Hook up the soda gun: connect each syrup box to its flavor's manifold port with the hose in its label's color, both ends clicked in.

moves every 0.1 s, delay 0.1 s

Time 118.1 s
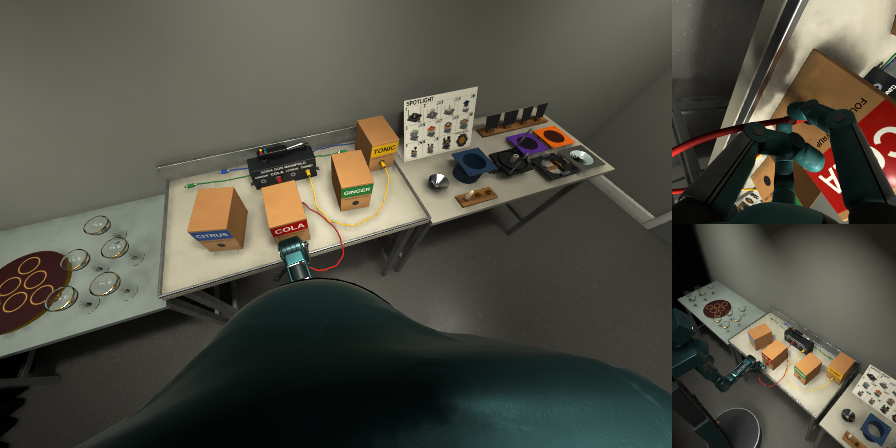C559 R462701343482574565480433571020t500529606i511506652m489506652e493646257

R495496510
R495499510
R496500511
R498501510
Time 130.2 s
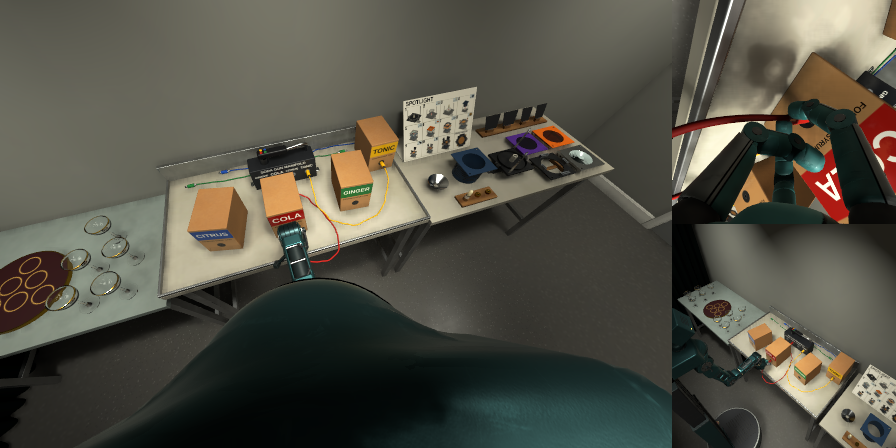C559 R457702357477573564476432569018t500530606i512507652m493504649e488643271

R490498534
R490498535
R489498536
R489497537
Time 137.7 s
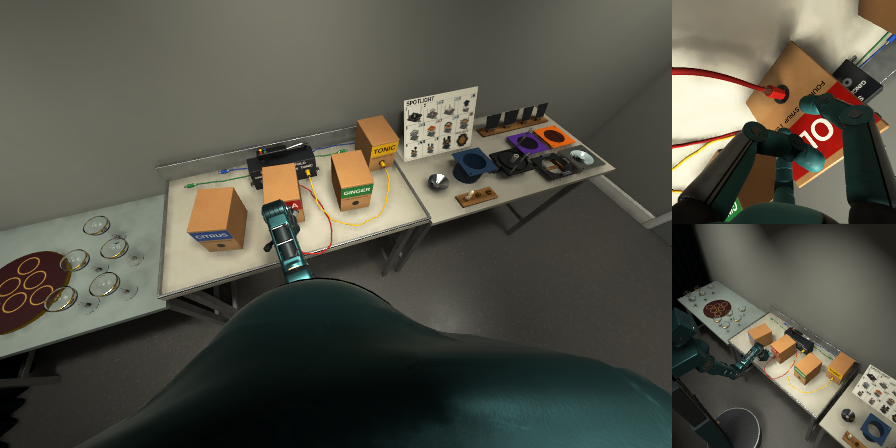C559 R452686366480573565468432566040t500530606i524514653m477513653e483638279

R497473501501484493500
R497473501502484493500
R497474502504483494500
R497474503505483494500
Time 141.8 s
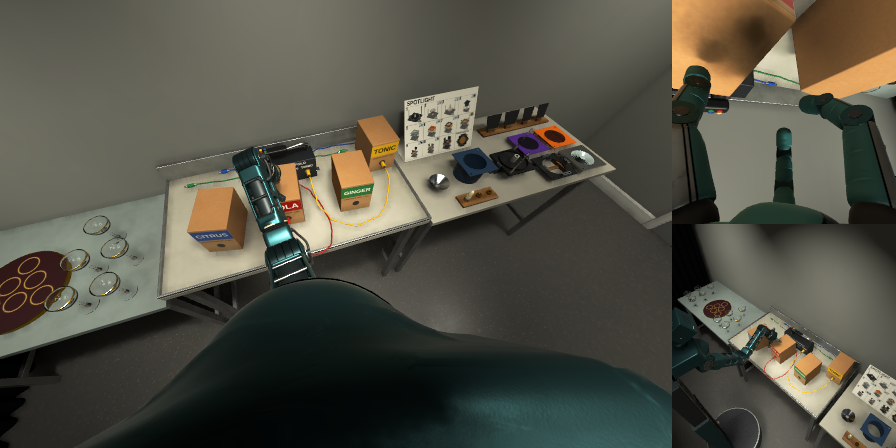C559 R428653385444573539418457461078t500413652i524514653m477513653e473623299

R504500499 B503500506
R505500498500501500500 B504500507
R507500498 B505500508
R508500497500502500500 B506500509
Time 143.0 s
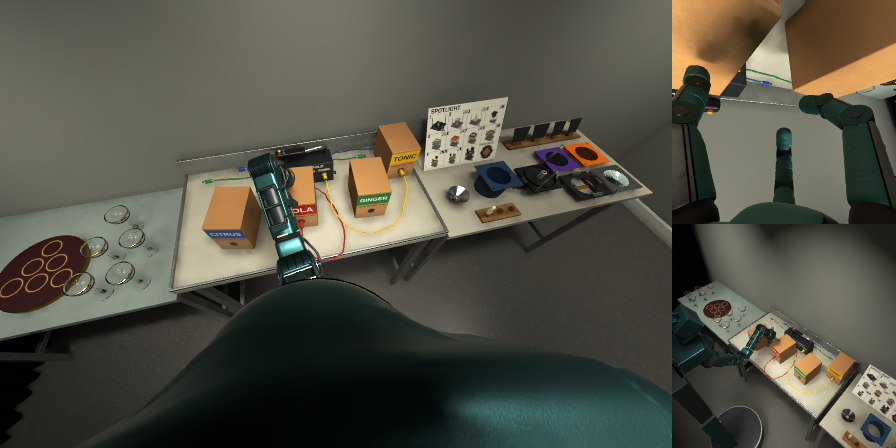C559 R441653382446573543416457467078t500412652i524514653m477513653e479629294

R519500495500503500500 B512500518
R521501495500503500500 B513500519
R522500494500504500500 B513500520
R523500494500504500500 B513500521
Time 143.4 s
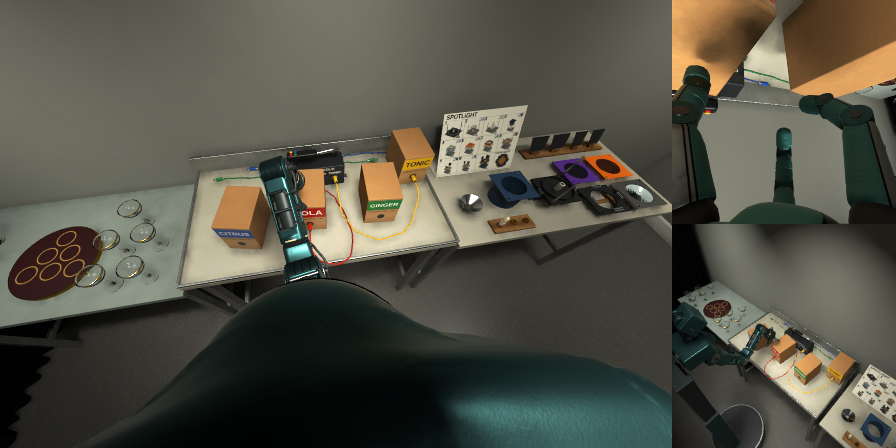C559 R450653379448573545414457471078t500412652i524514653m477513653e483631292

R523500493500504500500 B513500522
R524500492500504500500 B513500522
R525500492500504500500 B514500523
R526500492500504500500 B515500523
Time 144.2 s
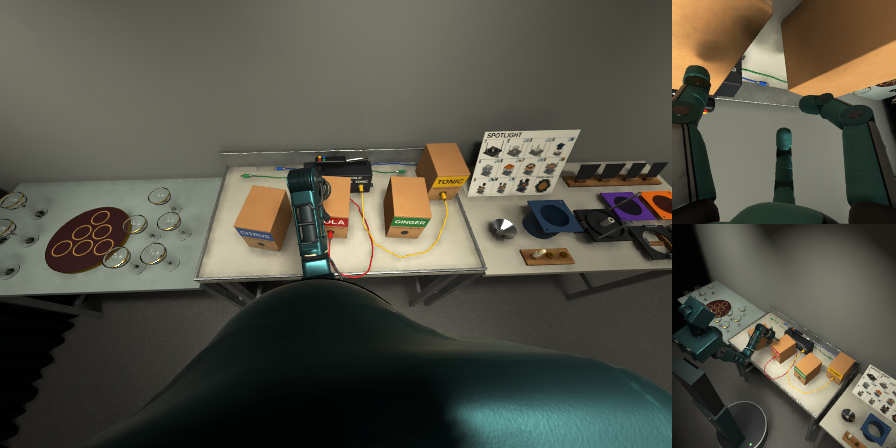C559 R472653372455573551411458482078t500412652i524514653m477513653e491637284

R528499488500505500500 B516501525
R528500489500505500500 B515501525
R528501489500505500500 B515501524
R528500487499505500500 B516500523
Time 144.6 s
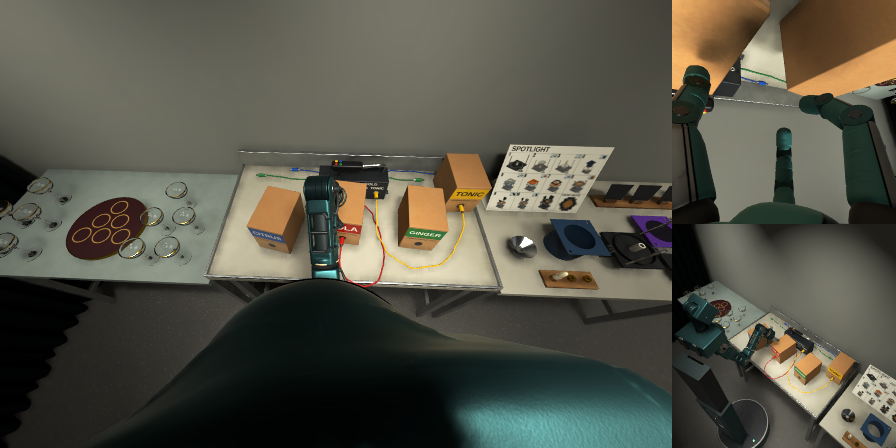C559 R484653368458573555410457489078t500412652i524514653m477513653e495639279

R528500486500505500500 B516500524
R527500486500505500500 B515501525
R525500486500505500500 B515501526
R525500485500505500500 B515501523
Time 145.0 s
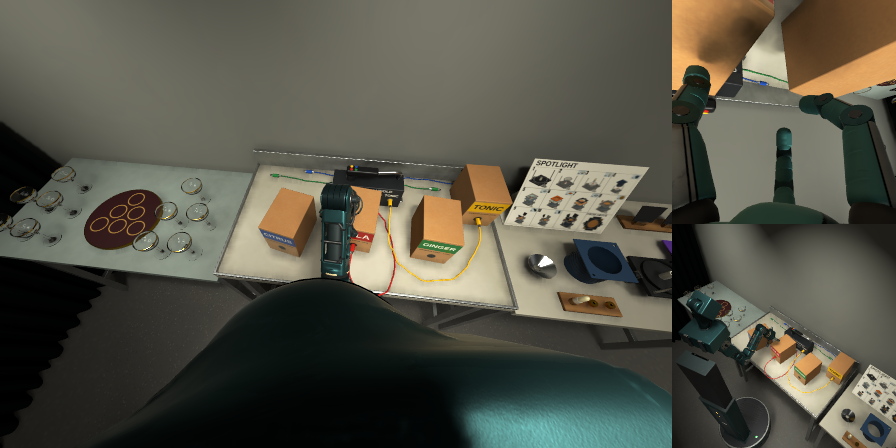C559 R497653362463573558410457496078t500412652i524514653m477513653e499641274

R526500485500505499500 B515500522
R526500485499505499500 B515500523
R525500485500505500500 B515501524
R523501485500504500500 B514501523
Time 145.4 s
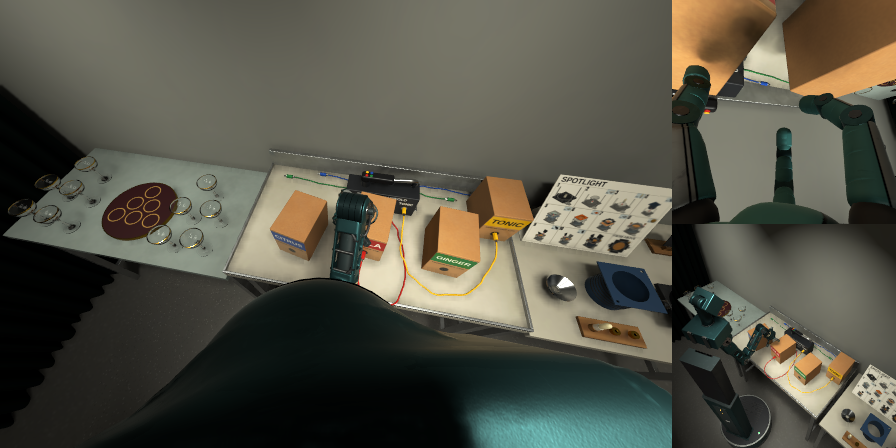C559 R508653355467573560409458503078t500412652i524514653m477513653e502643269

R522500485500504500500 B514500521
R523499484500505500500 B514500520
R522500484500505500500 B513500521
R520500486500504500500 B512500521
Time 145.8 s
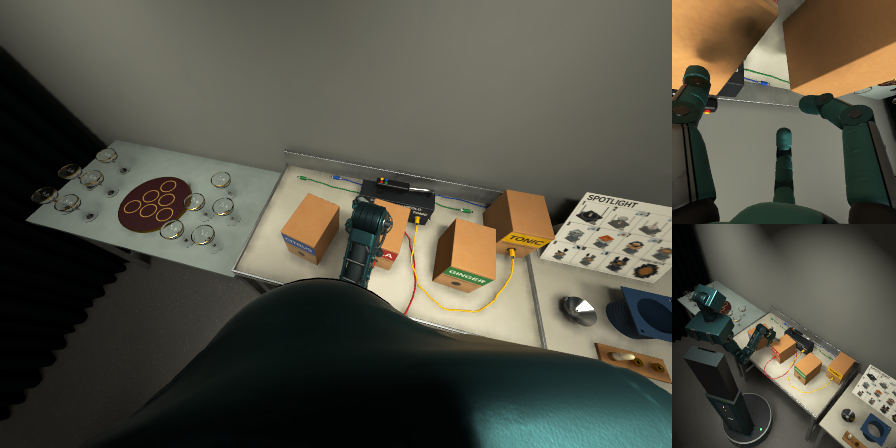C559 R518653348471573562410457509078t500412652i524514653m477513653e503644265

R519500486499504500500 B512500519
R519500485499504500500 B512500518
R518500486500504500500 B511500518
R516500486500504500500 B510500517
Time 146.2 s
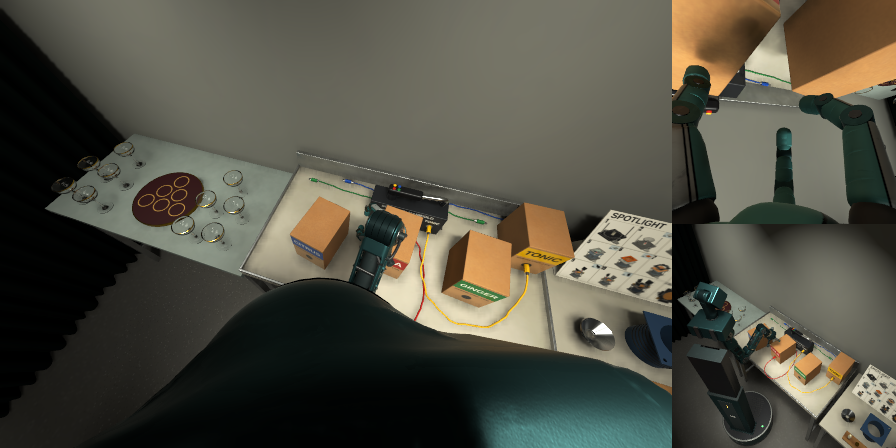C559 R527653342475573563411457514078t500412652i524514653m477513653e505645261

R515500486500503499500 B510500516
R515500487500503499500 B510500515
R514500488500503500500 B509500514
R513500489500503500500 B508500513
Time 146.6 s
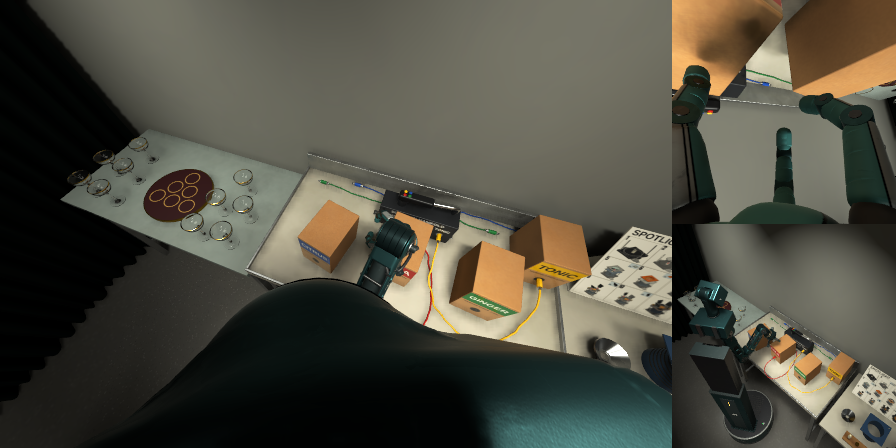C559 R534653336479573565411458519078t500412652i524514653m477513653e505645258

R512500490500503500500 B507500511
R511500490500503500500 B506500510
R510500490500503500500 B506500509
R508500492500502500500 B505500508
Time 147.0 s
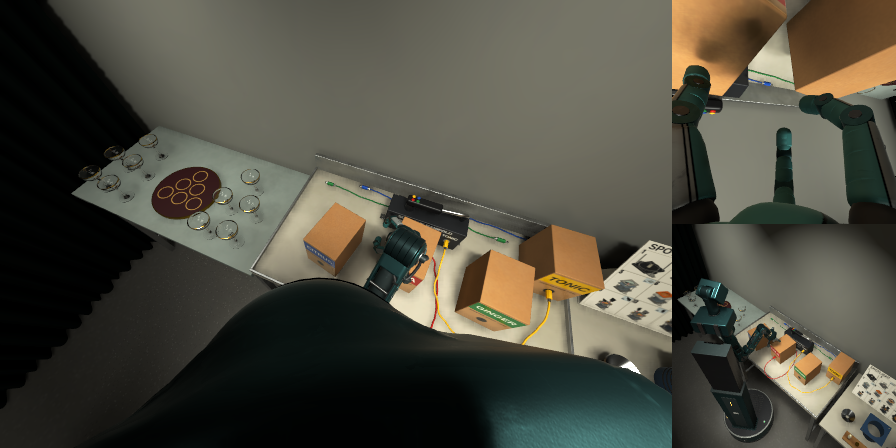C559 R540653331482573566413457523078t500412652i524514653m477513653e505645256

R507500494500502500500 B504500507
R506500495 B503500506
R506500495500501500500 B503500504
R505500496500501500500 B502500503
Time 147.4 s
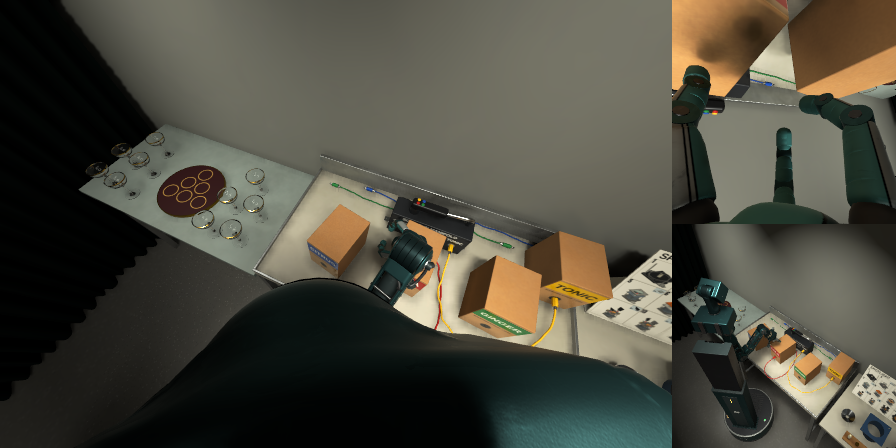C559 R543653328483573566413457525078t500412652i524514653m477513653e505646255

R504500497500501500500
R503500498500501500500
hold
R502499499500501500500
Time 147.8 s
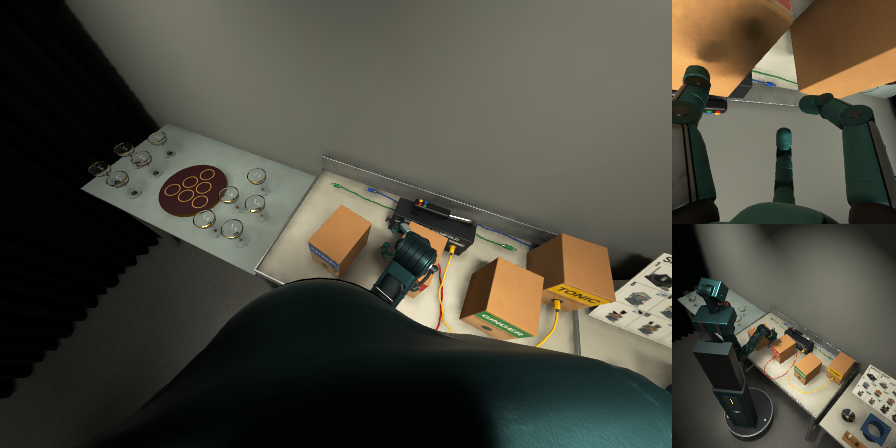C559 R545653327484573567414457526078t500412652i524514653m477513653e505646255

R501500500
hold
hold
R500500501
R503500506499499500500
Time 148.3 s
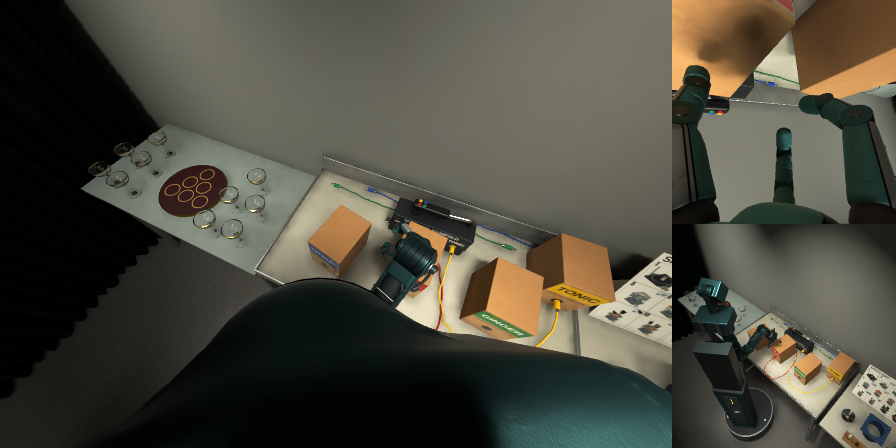C559 R545653327485573567414457527078t500412652i524514653m477513653e506646255

R506501512498498501500
R510502522496496501500
R515503532495494501500
R519504542493492502500
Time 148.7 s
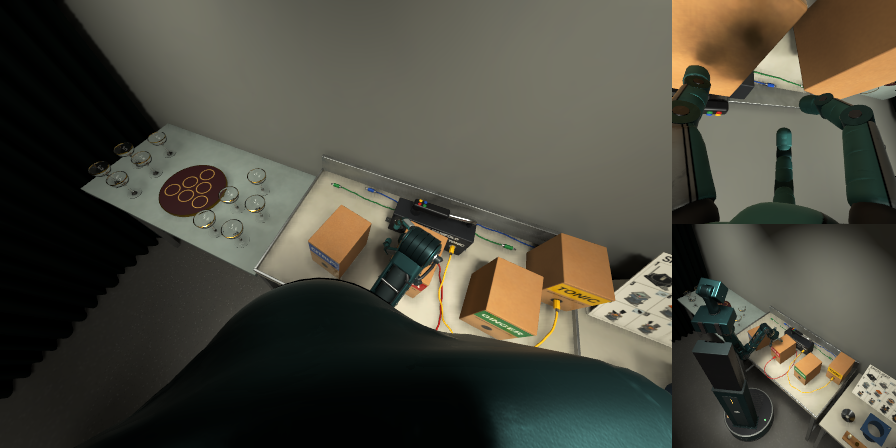C559 R548653332482575564413457526078t500412652i524514653m477513653e510644261

R520505547492491502500
R520508545492491501500
R518512539493492500500
R512519525496496500500
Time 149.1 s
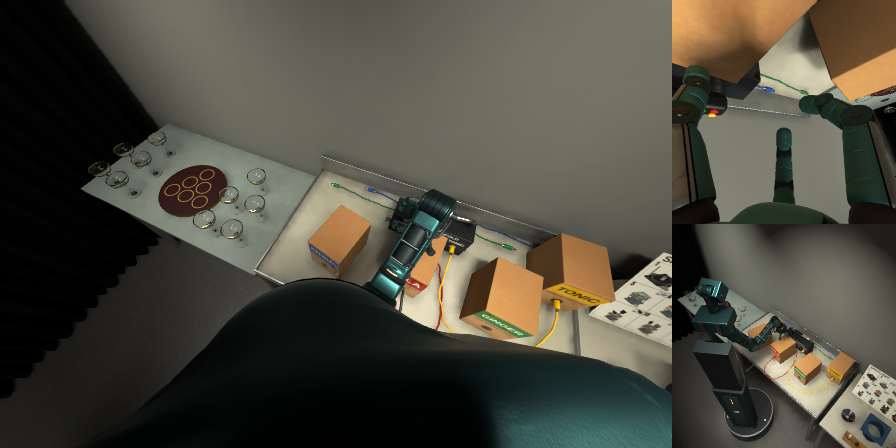C559 R556656351472581552412457519078t500412652i524514653m477513653e522636279

R506525511498499500500
R502524503
R501517501
R501509501
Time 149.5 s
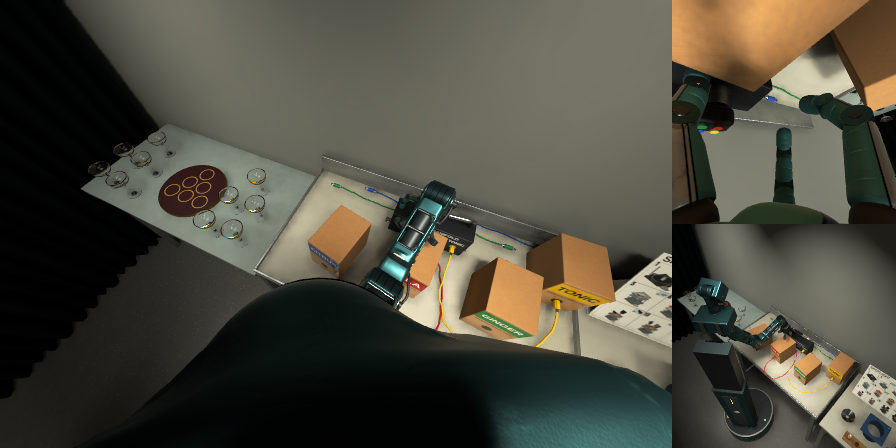C559 R559666358469583547411457517078t500412652i524514653m477513653e525632283

hold
hold
hold
R497500495
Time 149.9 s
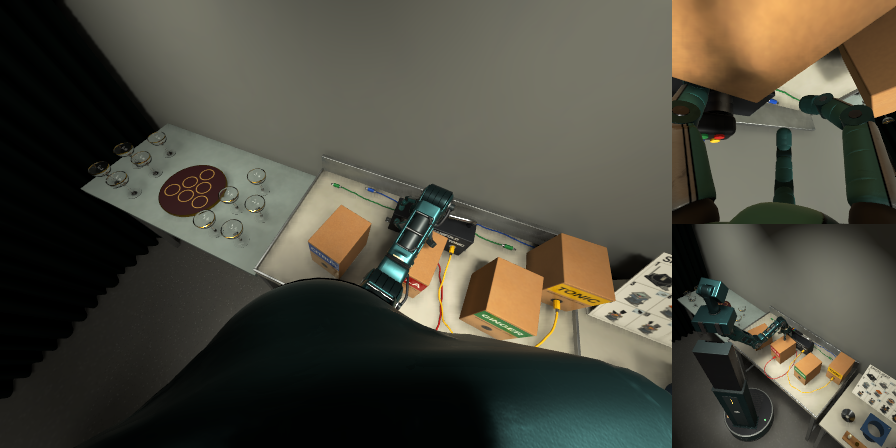C559 R560668358469583547411458517078t500412652i524514653m477513653e525633283

R495500491
R495500489
R494500487t500496498
R493500484t500492497
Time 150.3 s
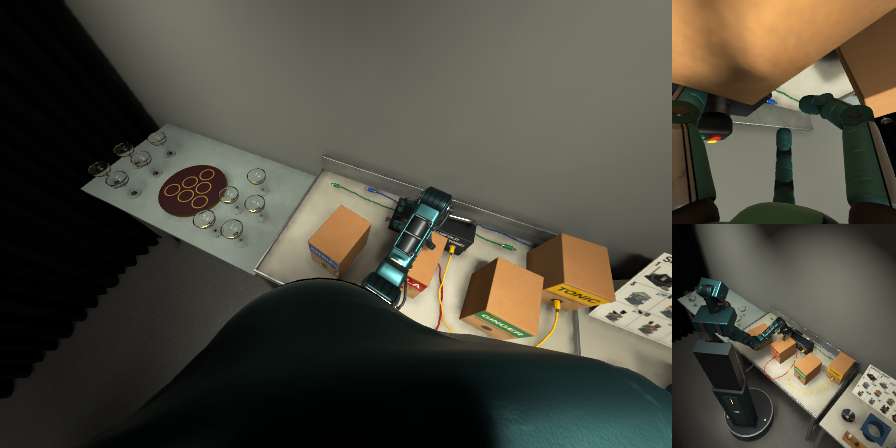C559 R558668355469582547411458515079t500411651i524514653m477513653e522635279

R492500481t500492497
R492500478t500493497
R492501479t500500499
R493501480t500508502
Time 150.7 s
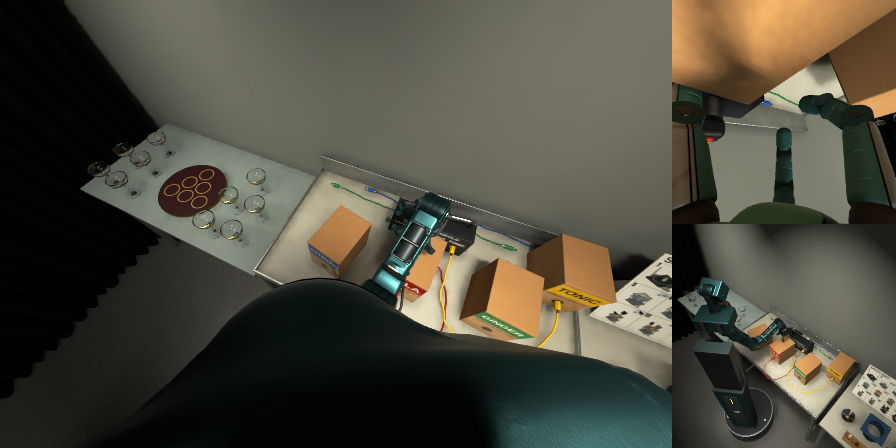C560 R556667351469582547410458513084t500403648i524514653m477513653e521636276

R494501482t500509502
R493501482t500515503
R492500482t500510503
R492500481t500504504
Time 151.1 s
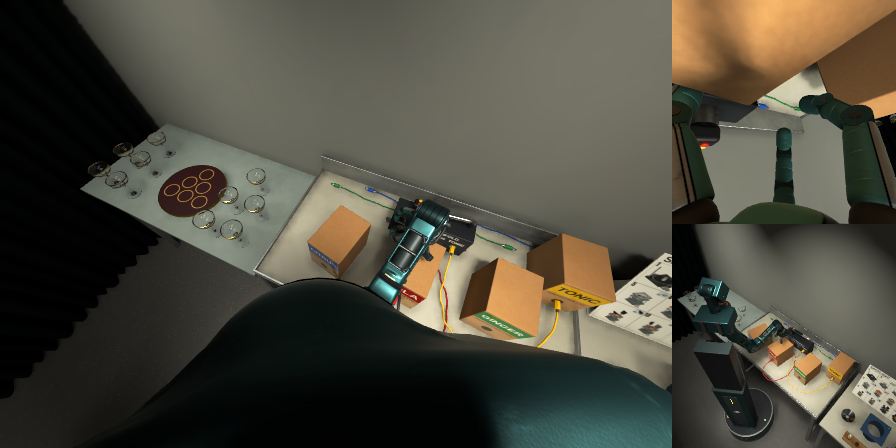C560 R553668346469582547410458514078t500412650i524514653m477513653e518639272

R492500481t500510506
R492500482t500511506
R492501483t500504503
Rt500493498
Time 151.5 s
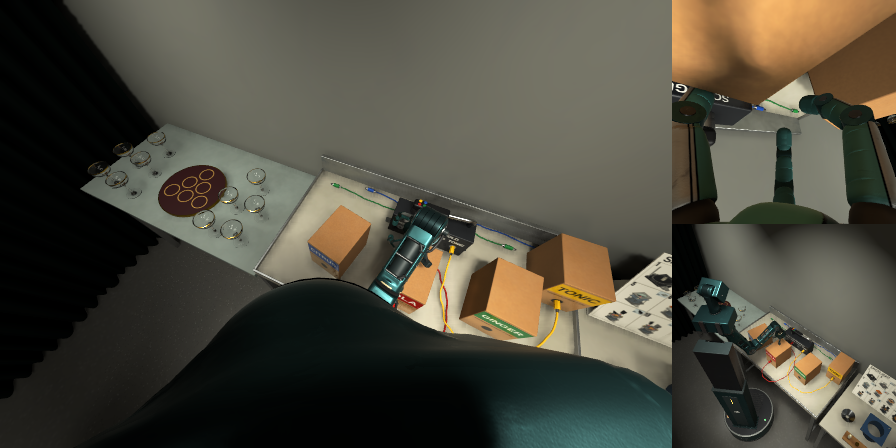C559 R551668341469582547410458514073t500421656i524514653m477513653e516640269

Rt500478489
R498501493t500476487
Rt500479488
Rt500484488
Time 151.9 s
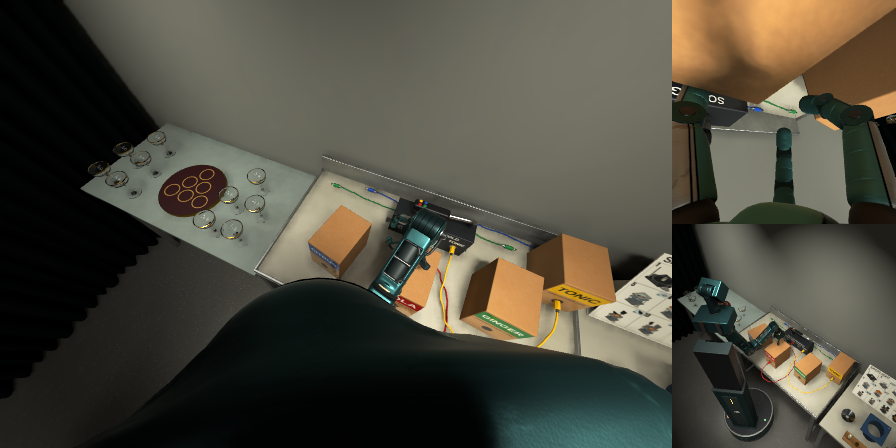C559 R550667340469583547410458514082t500406650i524514653m477513653e516641268

Rt500495494
Rt500501498
Rt500517507
Rt500524512
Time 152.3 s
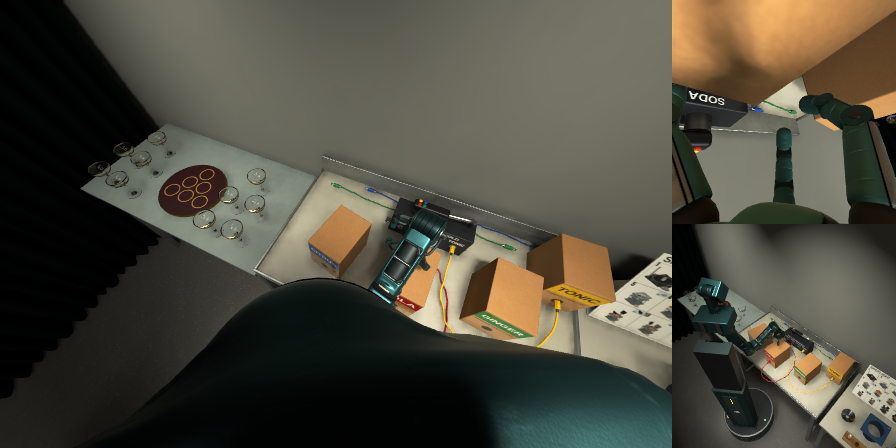C559 R550667340469583547410458514087t500399643i524514653m477513653e515641268

Rt500515510
R496501494t500515509
R492502491499502501500t500516508
R488503488t500513506
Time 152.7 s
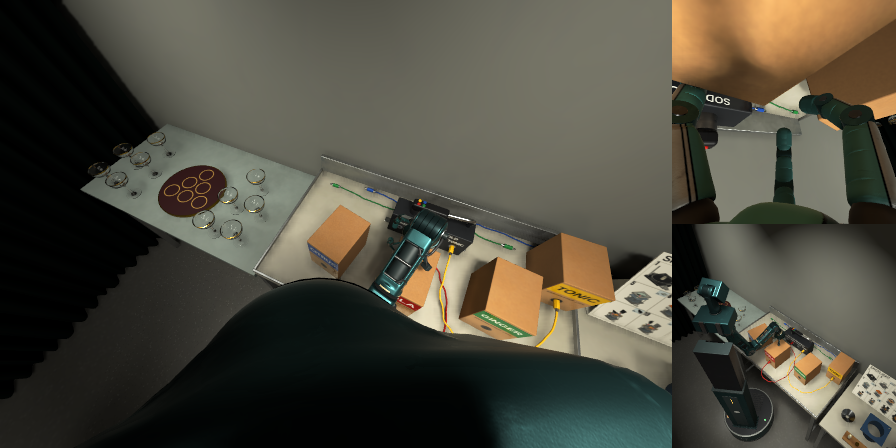C559 R551667340470583547410459515079t500411652i524514653m477513653e515641268

R486503485t500506503
R485503482t500499500
R486503479t500493496
R487503476t500491494
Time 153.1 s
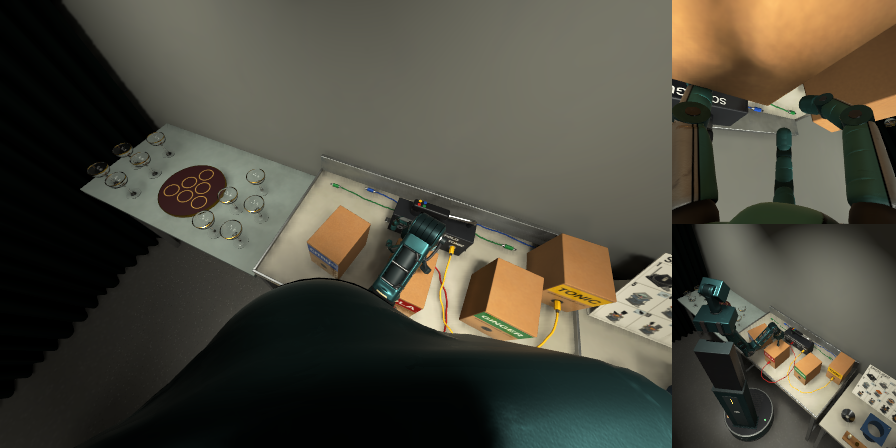C560 R549667336470583548409460512078t500412653i524514653m477513653e513642264

R489503474t500493494
R490503473t500495494
R490503473t500500498
R490503473t500507504
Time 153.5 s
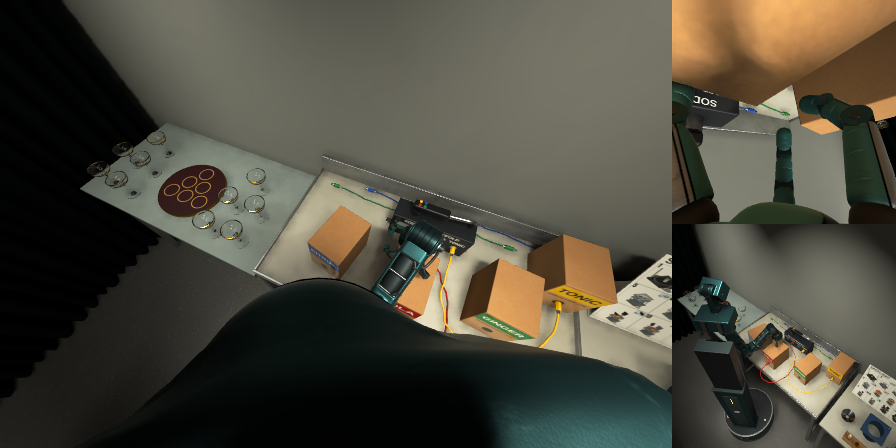C560 R547667332469582547409460509086t500401645i524514653m477513653e511643260

R489503474t500514510
R487504474t500515510
R486505474t500515509
R488504475t500517508
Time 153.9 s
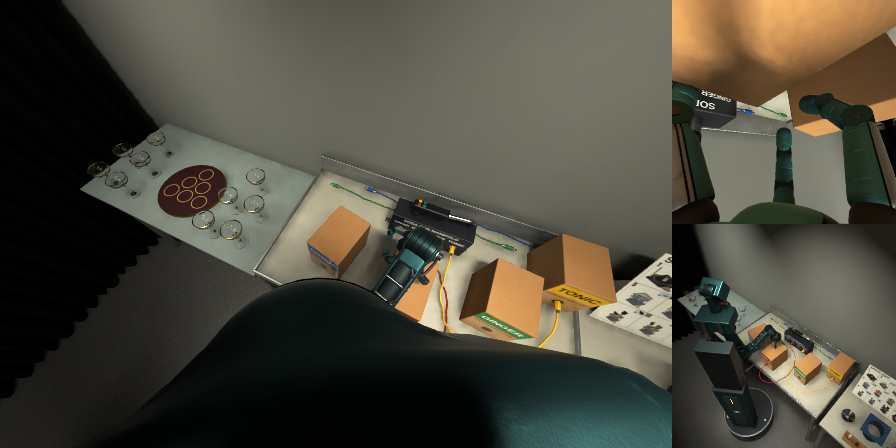C560 R545667328469583547408461508082t500406649i524514653m477513653e508644257

Rt500511505
R493503483t500505502
Rt500495498
Rt500486493
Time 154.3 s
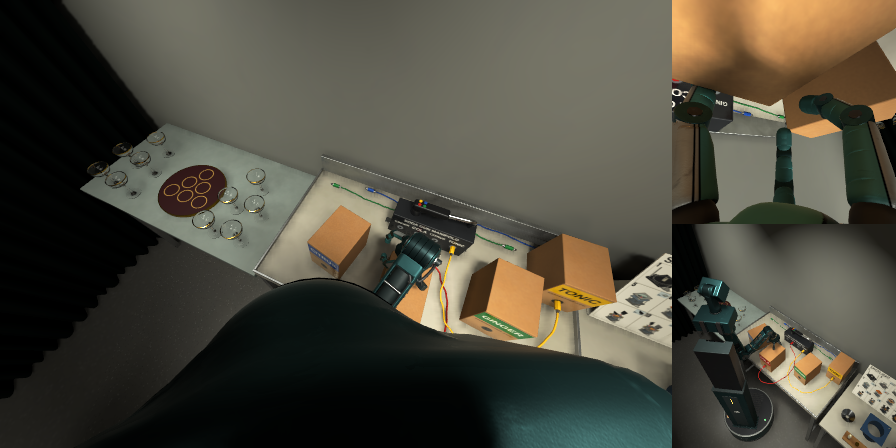C560 R543667325469583547409460510075t500417655i524514653m477513653e507645256

Rt500481489
Rt500488492
Rt500493493
Rt500494494
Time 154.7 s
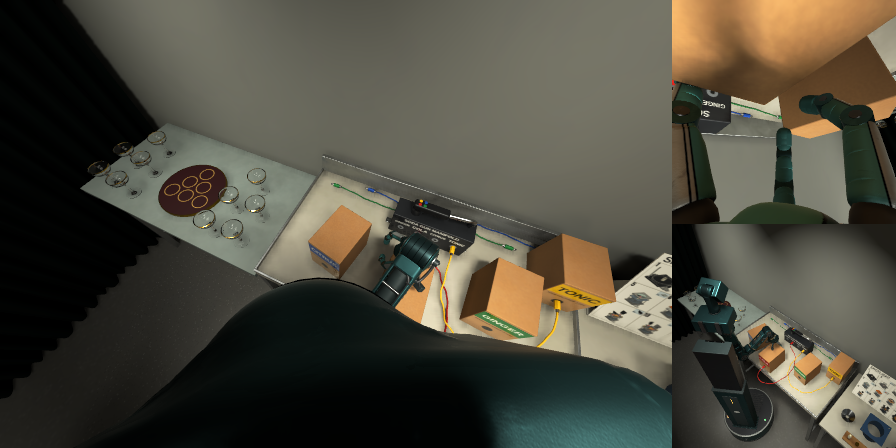C559 R543667324469583547409459512083t500405649i524514653m477513653e508645256

Rt500494496
Rt500496499
Rt500510507
Rt500515509
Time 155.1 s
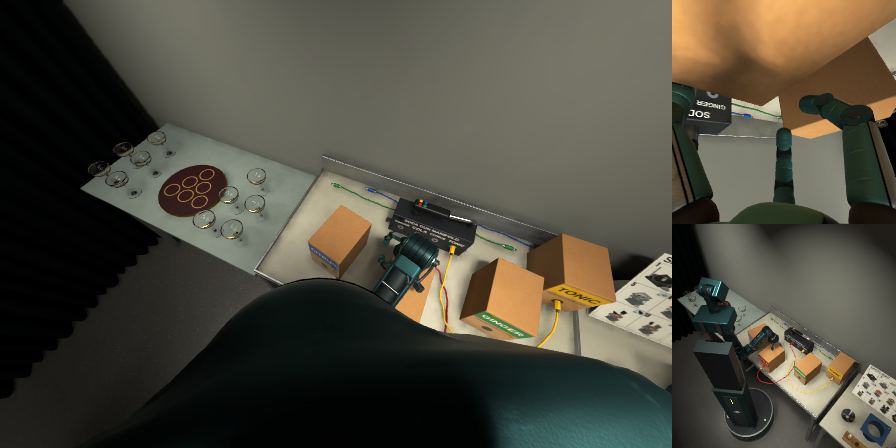C559 R543667324469583547410459513083t500405647i524514653m477513653e507645256

Rt500515509
R499502498t500514507
R500502504501503502500t500508504
R499492507503503501500t500502500
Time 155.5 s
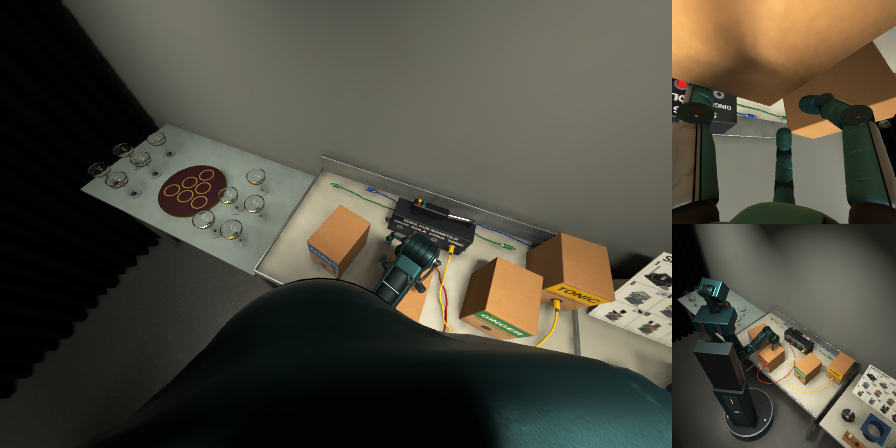C559 R544667325470583547410459515075t500417655i524514653m477513653e507645257

R499475505505502499500t500495496
R497467504507501498500t500495495
R493468504510499499500t500494496
R480475508511497500500
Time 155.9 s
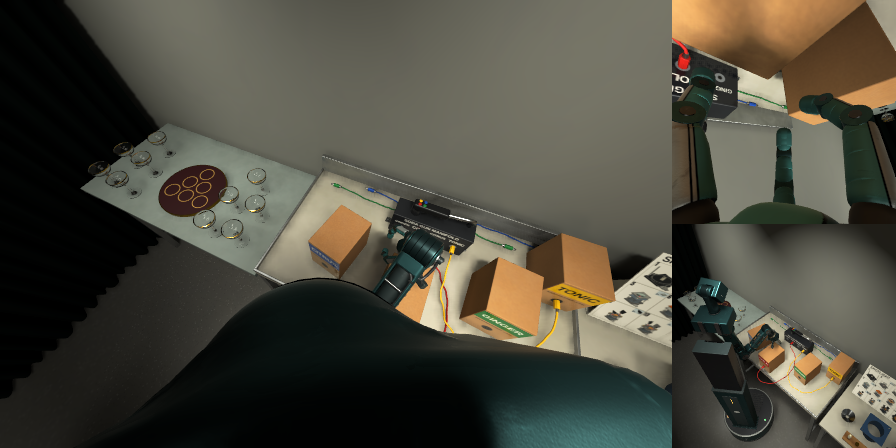C559 R544659327472580553409460513076t500416653i524514653m477513653e509645258

R464484514510496503500t500498500
R452491518509495505500
R450494520507494507500
R450496521505493508500
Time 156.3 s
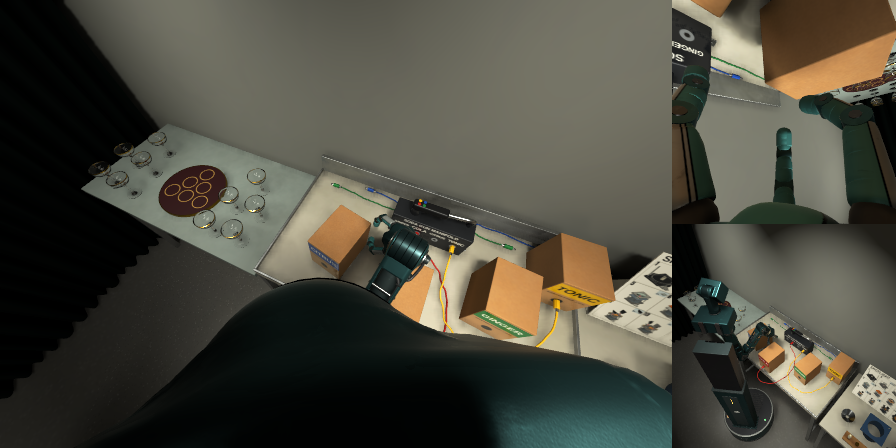C559 R530650333467570563410456502078t500412652i524514653m477513653e505645256

R452497521503493509500
R452498520502493510500
R451498520500493510500
R450499521498493509500
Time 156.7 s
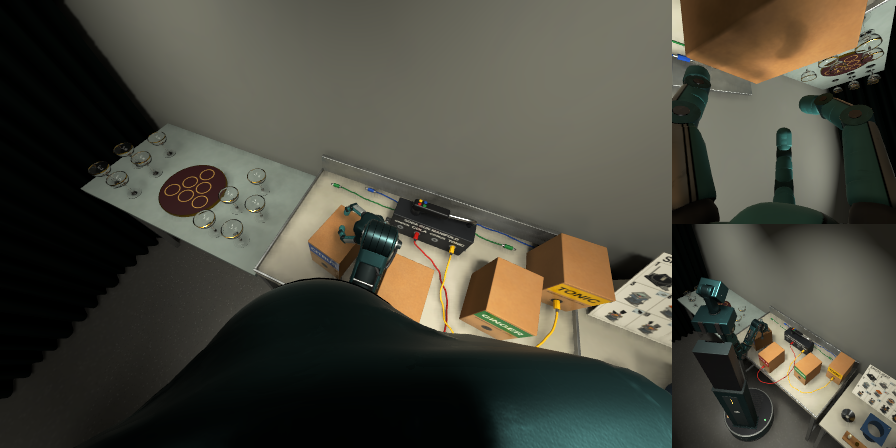C559 R508649342452562562417445491078t500413652i524514653m477513653e502645257

R450500521497493509500
R451500521496493509500
R451500521495493509500
R452501521494493508500
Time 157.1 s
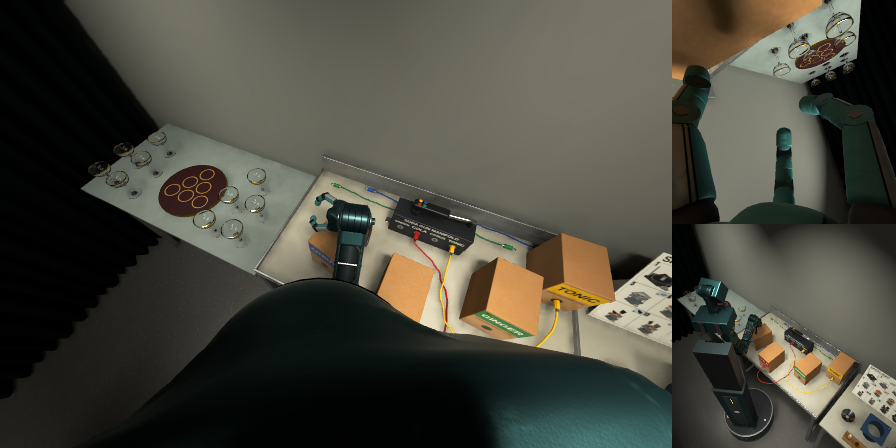C559 R483648352436556553428432485078t500413652i524514653m477513653e500643268

R451502521492493508500
R453504520489494506500
R457505518486495504500
R466506515486496501500
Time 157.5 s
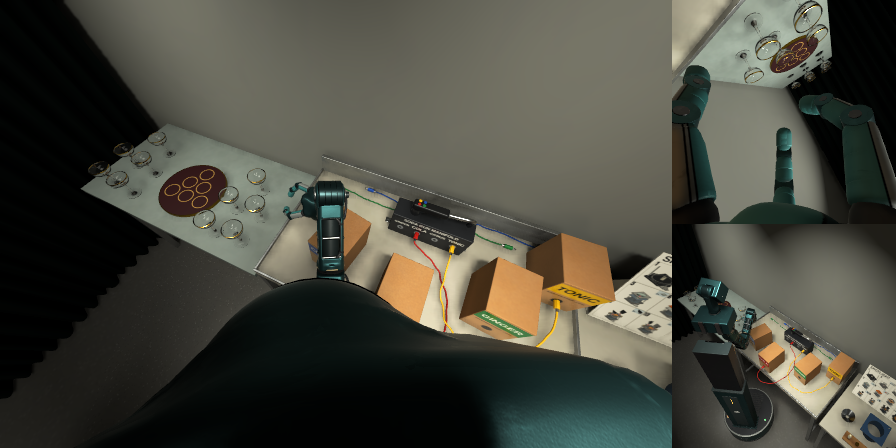C559 R464649360427555540436424487078t500413652i524514653m477513653e496640279

R476507511487498498500
R485508507489499497500
R493507503492500498500
R498505500496500498500
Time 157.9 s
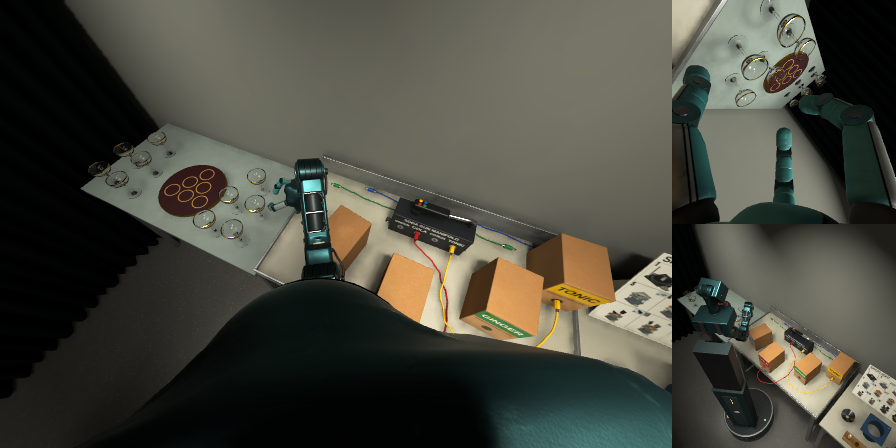C559 R452653364426562526436423500078t500413652i524514653m477513653e491633291

R500502500499500499500
R500500500
hold
Rt500501500
Rt500512502
Rt500532507
